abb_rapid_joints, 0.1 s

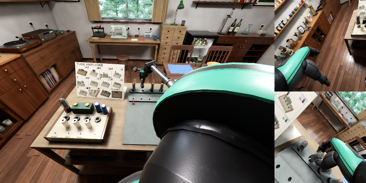R joints 20 50 6 61 36 -55 12, 487 -656 147, 1 -2 -100, 82 -57 2, 21, tips 15 27 124, 24 64 126, 6 63 125, -10 40 60, -21 39 54. L joints 9 62 46 127 78 -116 17, 311 413 494, 0 0 -100, -100 0 0, 96, tips 15 12 123, 21 -106 124, 4 -106 125, -13 -107 122, -28 -104 102. Torso joints 374. Base. Head -50 40. Camera 64 -65 660, 47 -58 -66, -77 -64 2
T_ROB_R: MoveAbsJ [19.5,49.5,6.0,60.9,35.7,-54.9,11.6], vmax, fine, tool0;
T_ROB_R: g_MoveTo 21.3;
T_ROB_R: Set_thumb [15.3,27.2,123.9];
T_ROB_R: Set_index [23.9,63.9,125.6];
T_ROB_R: Set_middle [6.3,63.2,124.7];
T_ROB_R: Set_ring [-9.8,40.3,60.2];
T_ROB_R: Set_little [-20.7,39.3,54.3];
T_ROB_L: MoveAbsJ [9.5,61.9,46.4,127.4,77.9,-115.6,17.0], vmax, fine, tool0;
T_ROB_L: g_MoveTo 96.0;
T_ROB_L: Set_thumb [15.1,12.0,123.1];
T_ROB_L: Set_index [21.1,-105.7,124.2];
T_ROB_L: Set_middle [4.0,-106.2,125.3];
T_ROB_L: Set_ring [-12.5,-106.9,121.5];
T_ROB_L: Set_little [-28.1,-104.4,102.2];
Set_torso [373.8];
Set_base [0.0,0.0,0.0];
Set_head [-50.2,40.5];

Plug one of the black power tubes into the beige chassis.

T_ROB_R: MoveAbsJ [13.4,50.5,8.0,73.7,36.4,-60.9,16.4], vmax, fine, tool0;
T_ROB_R: g_MoveTo 6.0;
T_ROB_R: Set_thumb [18.2,57.7,111.9];
T_ROB_R: Set_index [21.0,45.8,119.1];
T_ROB_R: Set_middle [5.2,48.2,118.2];
T_ROB_R: Set_ring [-9.8,40.8,57.3];
T_ROB_R: Set_little [-20.7,39.9,52.3];
Set_base [-0.1,-0.1,0.0];
